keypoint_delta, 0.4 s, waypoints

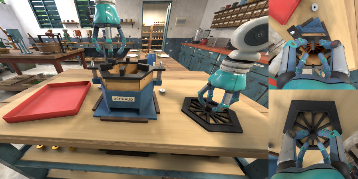R 283 215 249, 0 100 0, -30 0 -95, 38, tips 0 -26 122, 25 0 122, 0 25 122, -25 0 122. L -87 54 358, -1 100 0, -20 0 98, 45, tips 0 29 123, 30 0 123, 0 -29 123, -30 0 123. Base. Head 6 32. Camera 270, 0 52 85, 100 0 0

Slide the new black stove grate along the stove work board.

R499520501496499486505499514t500509498i488500497m500487497r512500497 L500500500501500496499500505t500499500i500500500m500500500r500500500 B500500500
